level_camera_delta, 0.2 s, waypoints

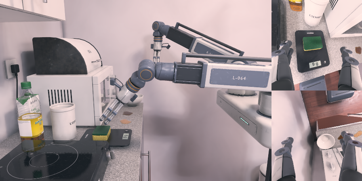R 141 150 1471, -4 100 1, -20 0 -98, 126, tips 0 -75 146, 12 74 147, -12 74 147. L -107 281 883, -59 73 35, 26 -23 94, 126, tips 0 75 145, 12 -74 147, -12 -74 147. Camera 426, 0 22 98, 100 2 0

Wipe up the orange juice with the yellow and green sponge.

R500500500 L485521509487492489500
